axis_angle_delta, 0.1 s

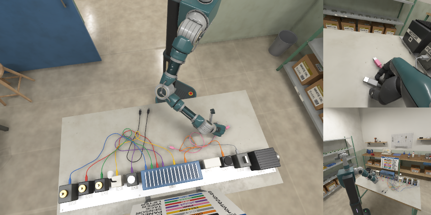R 445 -336 15, -9 40 -91, 98 22 0, 14, tips 16 26 124, 15 68 125, 7 44 74, -10 40 66, -21 39 60. Base. Camera 277 -820 1142, -19 34 -92, 86 51 1

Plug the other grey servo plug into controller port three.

position: 0.0 0.0 -0.4; rotation: -0.03 0.80 -0.60 0.1; gripper: 1.2; thumb: -0.1 0.3 0.0; index: 0.0 -0.2 0.0; middle: 0.0 0.0 0.0; ring: -0.1 0.0 -0.1; little: 0.0 0.0 0.0
base: 0.0 0.0 0.0
